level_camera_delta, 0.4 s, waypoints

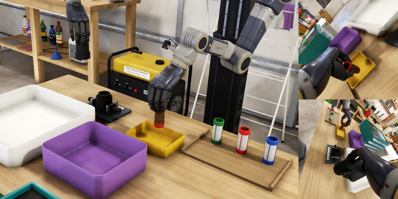R -244 378 1400, 0 100 0, 43 -1 -90, 41, tips 15 20 124, 22 76 126, 4 76 126, -12 68 122, -28 69 109. L 55 497 1075, -1 100 1, 79 0 61, 27, tips 15 -25 124, 22 -66 126, 4 -68 126, -12 -60 122, -28 -62 109. Base. Camera 1429, 2 41 91, 100 -5 0

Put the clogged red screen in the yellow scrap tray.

R500500500500500500485t502535488i498476494m501486496r500500500 L505506495500500500485t501486496i499509498m500506498r500500500l500500500 B500500500
